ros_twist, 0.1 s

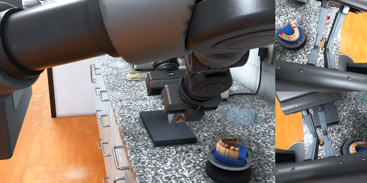R 481 -52 143, 3 71 -70, 100 -3 2, 16. L 481 -31 129, 0 -71 -71, -100 0 0, 16. Camera 246 -691 429, 20 93 -32, 98 -21 0

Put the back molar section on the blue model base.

right_twist: {linear: {x: 0.000, y: 0.000, z: 0.000}, angular: {x: 0.00, y: 0.00, z: 0.00}}
right_gripper: {position: 0.000}
left_twist: {linear: {x: 0.000, y: 0.000, z: 0.000}, angular: {x: 0.00, y: 0.00, z: 0.00}}
left_gripper: {position: 0.031}
